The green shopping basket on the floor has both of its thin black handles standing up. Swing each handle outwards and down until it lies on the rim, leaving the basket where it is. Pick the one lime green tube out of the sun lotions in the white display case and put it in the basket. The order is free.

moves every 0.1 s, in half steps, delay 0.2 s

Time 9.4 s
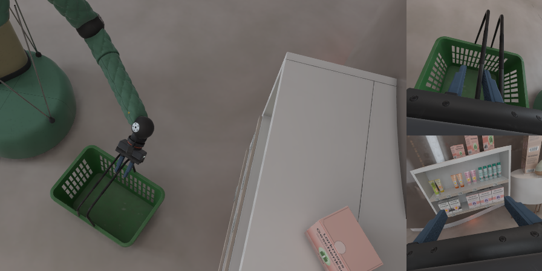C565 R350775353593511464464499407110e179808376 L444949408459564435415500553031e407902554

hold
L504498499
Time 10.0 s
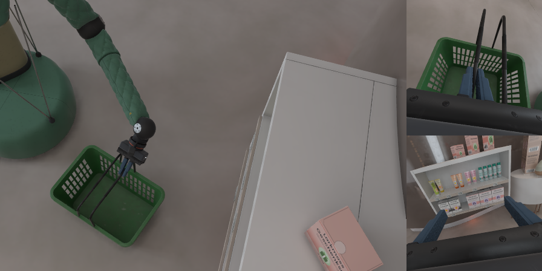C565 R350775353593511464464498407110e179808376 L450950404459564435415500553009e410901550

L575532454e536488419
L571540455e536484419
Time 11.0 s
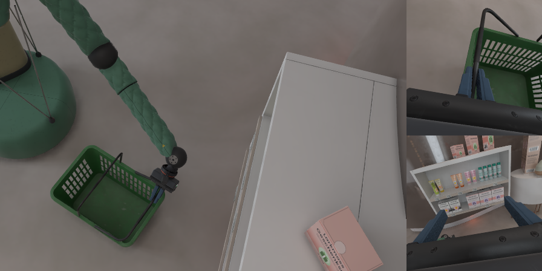C565 R350775353593511464464499407110e179808376 L478979386458563435416500554010e426891510

L509540497
L506532498501498497522
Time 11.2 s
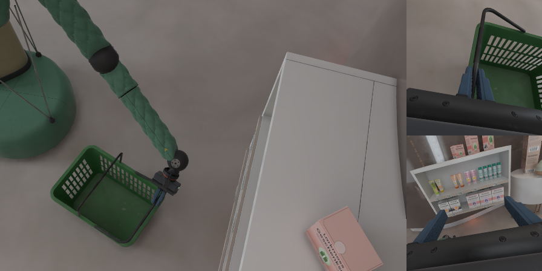C565 R350775353593511464464499407110e179807376 L479983386458563435416500554010e427889504

L504518499
hold
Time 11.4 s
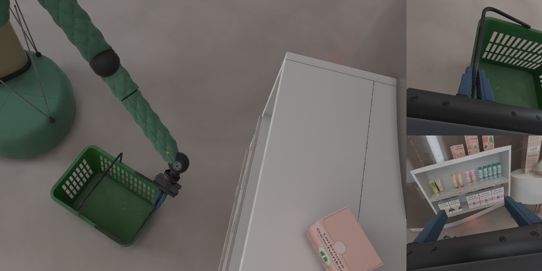C565 R350775353593511464464499407110e179807376 L480987385459564435416500554013e429887500

hold
L497494503
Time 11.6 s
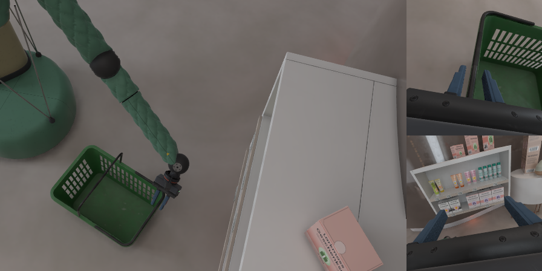C565 R350775353593511464464499407110e179807376 L480988385459564435415500553032e429886499

L494478506
L487458511
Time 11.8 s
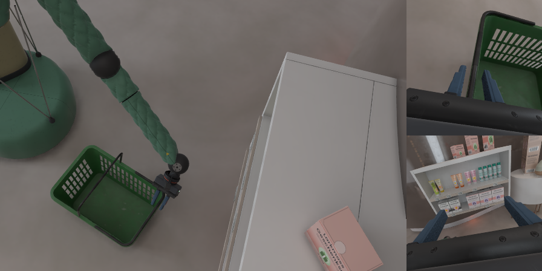C565 R350775353593511464464498407110e179807376 L480988385460564435415500553032e428887500

L476434522e475534573
L466416529500500500503e472536587
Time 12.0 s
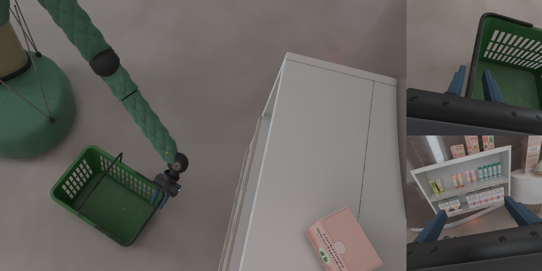C565 R350775353593511464464499407110e179807376 L478982387460564435415500553032e427889506

L457410535e472532593
L449410540499500503506e473526591
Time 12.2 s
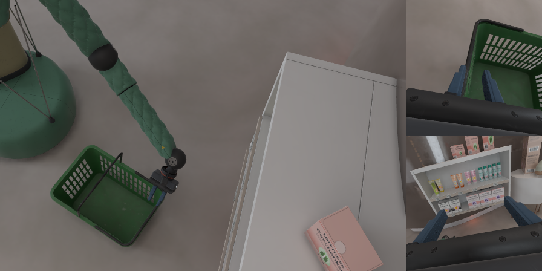C565 R349775353593511464464498407110e179807376 L474973390460565435415501553032e423894517

L444414546e473522589
L444418546498502501503e476516579
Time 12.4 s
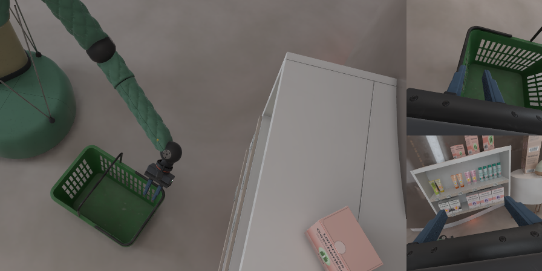C565 R349775353593511464464498407110e179808376 L469966393460565435415500553038e420897528

L441418547e475512577
L441422547499500503503e477508572
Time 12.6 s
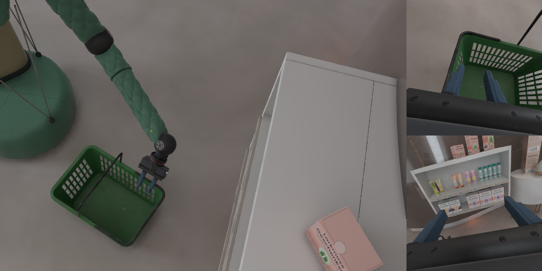C565 R350775353593511464464498407110e179808376 L463957398460565435415501553041e417899537

L436428551e474506573
L431438555e468506571
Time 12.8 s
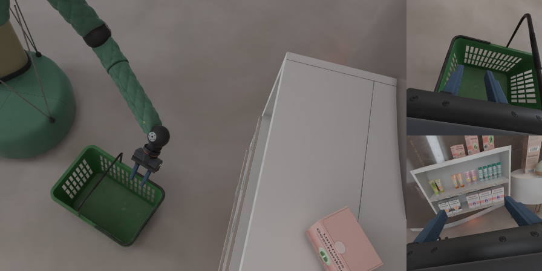C565 R349775353593511464464498407110e179808376 L455947404460565435415500553044e414900546

L428454558e462506571
L429468558e462504565
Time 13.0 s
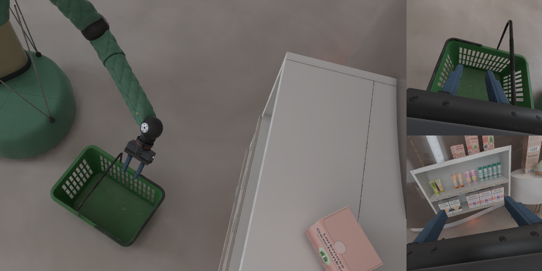C565 R350775353593511464464498407110e179808376 L450942408460565435415500553044e411900554

L444482546e469502550
L464492530e479502529
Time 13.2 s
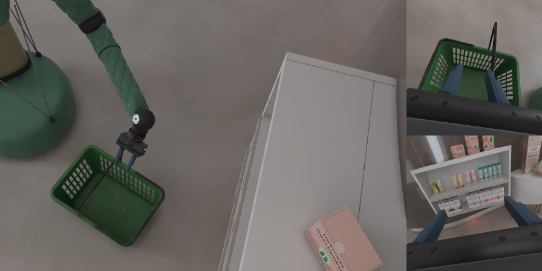C565 R349775353593511464464498407110e179808376 L440938416460565435415500553044e406901562

L482496515
L493498505
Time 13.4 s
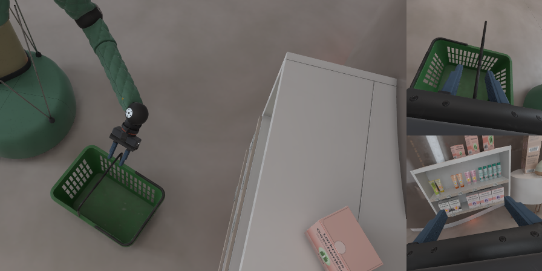C565 R349775353593511464464498407110e179808376 L438938418460564435415500553044e404901566

hold
hold
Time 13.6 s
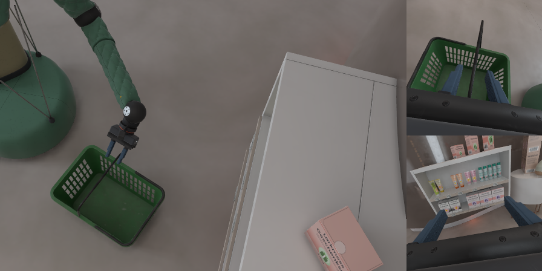C565 R350775353593511464464499407110e180808376 L437938418460564435415500553044e403901567

hold
L501498502
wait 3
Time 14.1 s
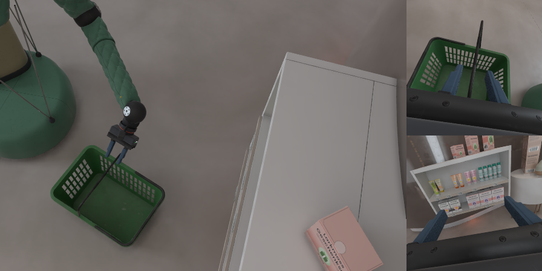C565 R350775353593511464464499407110e180808376 L437938418459564435415500553044e403901567

L496514495500500500496
L492530490500500500491
L490538489
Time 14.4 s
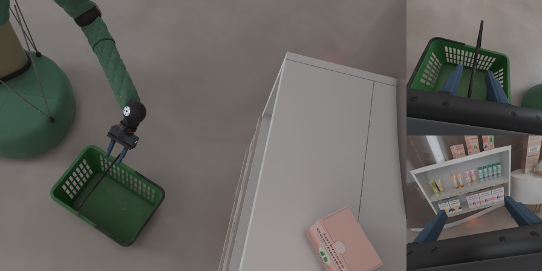C565 R349775353593511464464498407110e179808376 L436940417459564435415500553044e403901566

L489540487499500498488
L491536488e490506478
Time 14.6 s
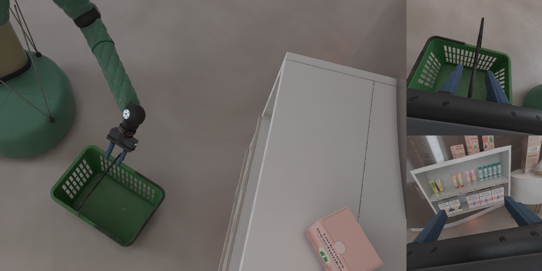C565 R350775353593511464464499407110e180808376 L435945416459564435415500553044e402902565

L493528492e491506480
L495516498e495504487
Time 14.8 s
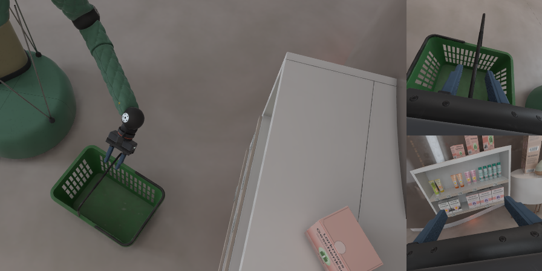C565 R350775353593511464464499407110e180808376 L434948415460564435415501553044e401902563

Le499502492
hold
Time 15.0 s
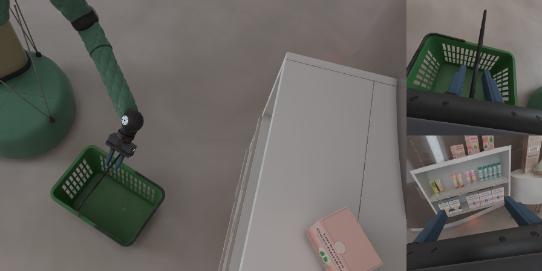C565 R350775353593511464464499407110e180808376 L434950414460564435415501553032e400903562

L501498502500500500475
hold
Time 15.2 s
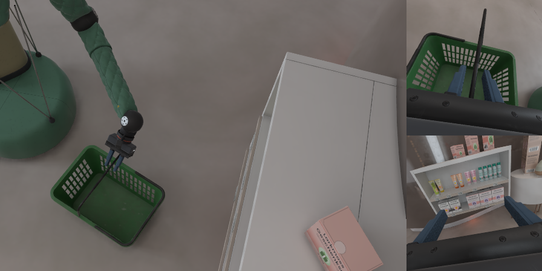C565 R350775353593511464464499407110e180808376 L434950414460564435415501553022e400903562

hold
hold
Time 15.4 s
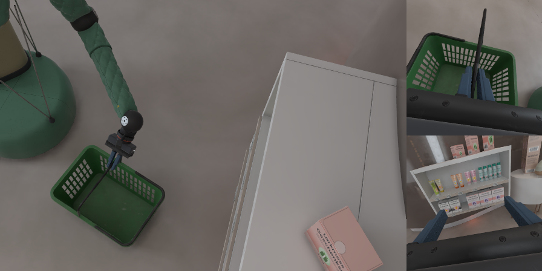C565 R350775353593511464464499407110e180808376 L434950414460565435415501553009e400903562

L499496503
L483496512
L464494524
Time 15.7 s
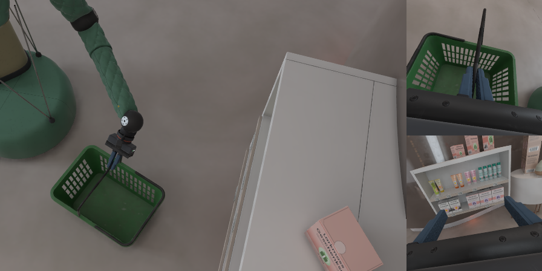C565 R350775353593511464464499407110e180808376 L434950414460565435415501553008e400903562

L443498538e463502539
L432504546e449502546
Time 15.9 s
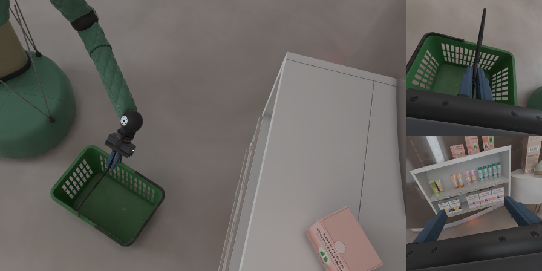C565 R350775353593511464464499407110e180808376 L431950416460565435415501553008e398902566

L424514549e444500550
L422526550e446496550
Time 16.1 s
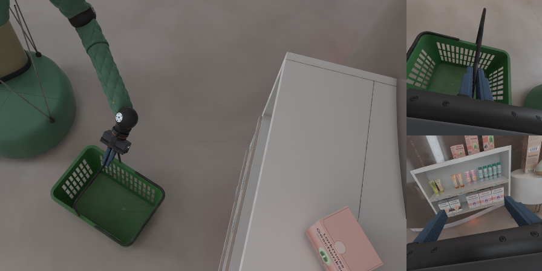C565 R349775353593511464464498407110e180808376 L425950420460565435415501553008e393903571

L424536549e446496545
L428546547e446496539
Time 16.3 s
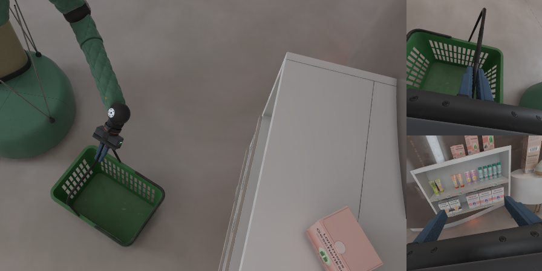C565 R349775353593511464464498407110e180808376 L417952425460565435415501553009e387902577

L436554540e451498529
L443562538e457498522
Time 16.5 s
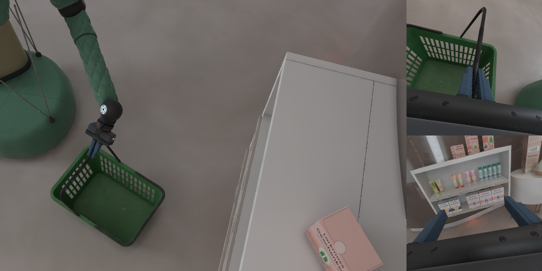C565 R349775353593511464464498407110e180808376 L408956430460565435415501553009e381902582

L450570533e464498513
L459572528e472500504
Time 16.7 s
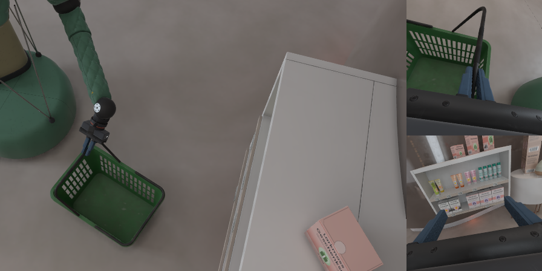C565 R349775353593511464464498407110e180808376 L402962434460565435415501553010e376901585

L471564521e480502497
L480554516e488504491
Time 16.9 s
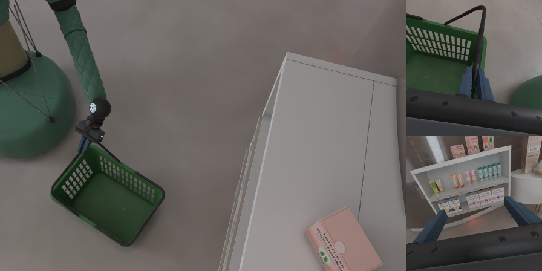C565 R349775353593511464464498407110e180808375 L397970437460564435415501553010e373901586

L487548511e491504488
L490544508e495504487
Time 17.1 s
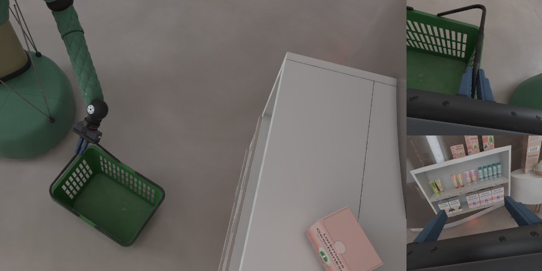C565 R349775353593511464464499407110e180808375 L394977439460564435415501553010e371901585

L494540506500500500500e497506486
L495534504500500500522e499506485
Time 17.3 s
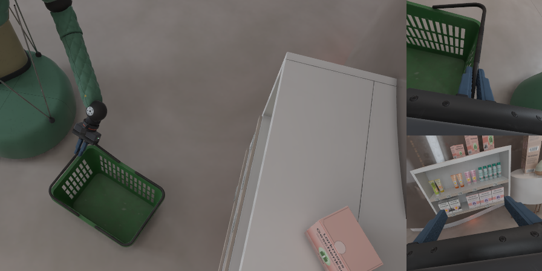C565 R350775353593511464464499407110e180808375 L392982440460564435415501553010e371901584

L499518503e500504489
hold
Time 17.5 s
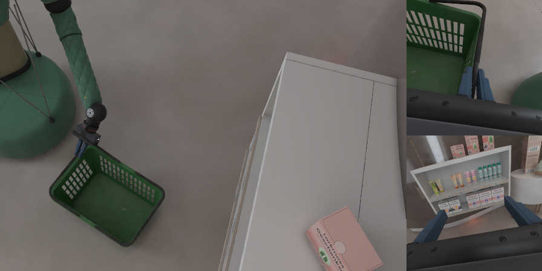C565 R350775353593511464464499407110e180808375 L392987440460564435415501553010e370902583

L501498502
hold
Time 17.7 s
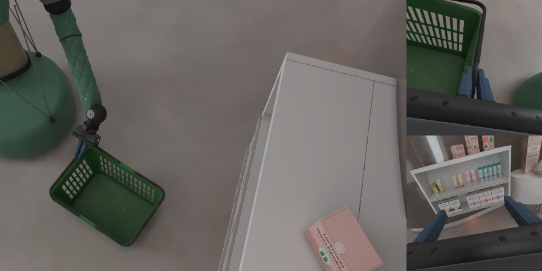C565 R350775353593511464464499407110e180808375 L392988441460564435415501553028e370902583

hold
L505482507501500502514
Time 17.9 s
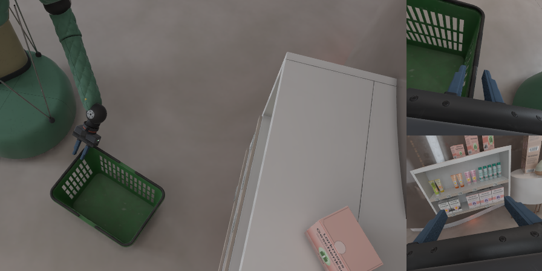C565 R349775353593511464464499407110e180808375 L392988441460564435415501553032e370902583

L510462516501502502538
L515446524
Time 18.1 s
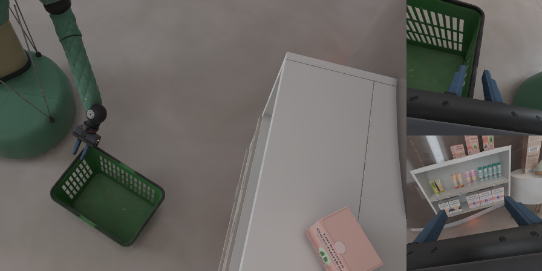C565 R350775353593511464464499407110e180808375 L392986442459564435415500553056e370902584

L516434526500500500514e505486538
L515442522e502488529
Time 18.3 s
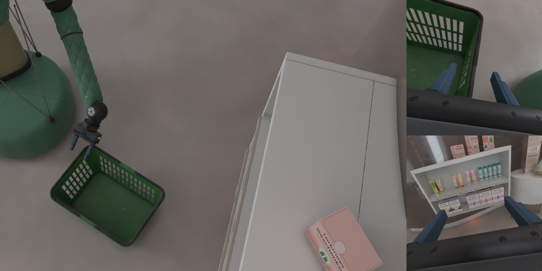C565 R350775353593511464464499407110e180808375 L393982444459565436416500554070e372900588

L508462516e504492518
L506480506
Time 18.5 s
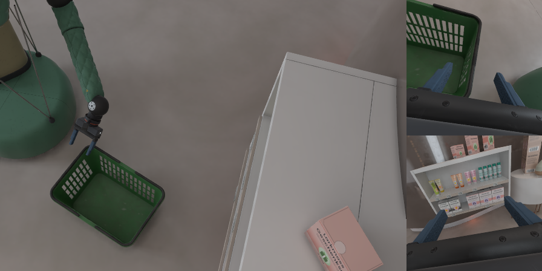C565 R349775353593511464464498407110e180808376 L395975446459565436415500553081e372899591

hold
hold
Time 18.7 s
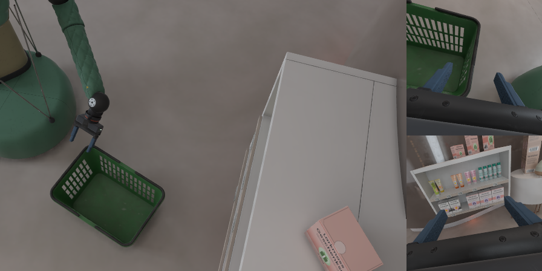C565 R349775353593511464464498407110e180808376 L396973447459565436415500553081e373898593

hold
hold
L502496499498500501500
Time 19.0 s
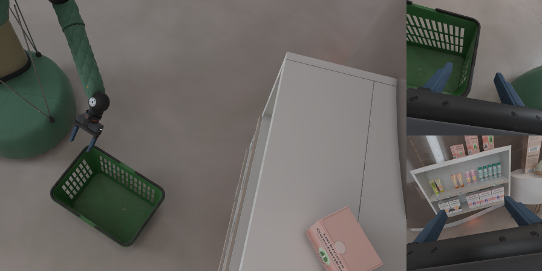C565 R350775353593511464464499407110e180808375 L396973447459565436415500553081e373898593

L505492492496500501500
L510484481494498500500e511504490
L516476469491496499500e517504488
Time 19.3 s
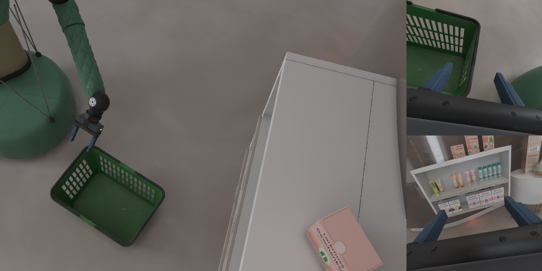C565 R350775353593511464464499407110e180808375 L396973447459564435415500553081e373898592

L525468459487494498500e522504484
L531460450483492500500e527506480
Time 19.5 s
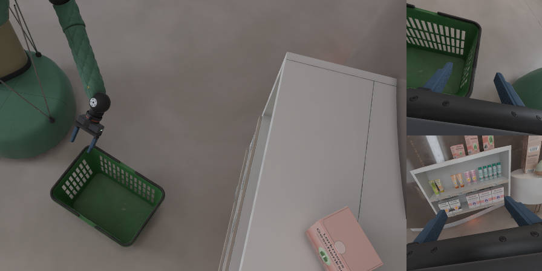C565 R350775353593511464464499407110e180808375 L397971444460562433415501553081e375899591

L536454442480490499500e532506476
L543444431478488497500e537506472
